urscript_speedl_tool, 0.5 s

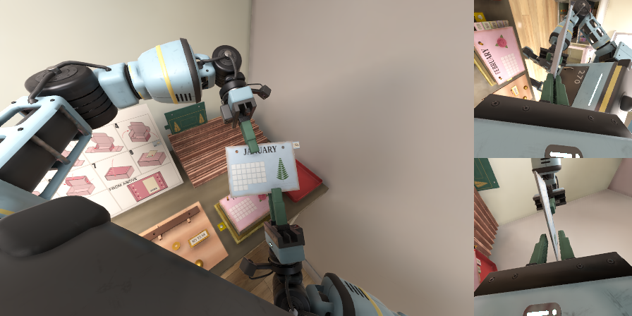R 84 314 185, -12 -58 81, 7 -82 -57, 22. L 37 253 267, 31 57 -76, 9 -81 -58, 3. Base. Head 22 47. Camera 514, 0 73 68, 100 0 0

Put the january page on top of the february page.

speedl(in_tool([0.000, -0.001, 0.000, 0.00, 0.00, 0.00]), a=5) # right
rq_move(255) # right
speedl(in_tool([0.000, 0.000, 0.000, 0.00, 0.00, 0.00]), a=5) # left
rq_move(255) # left
set_base([0.000, 0.000, 0.000])
set_head([0.00, 0.00])
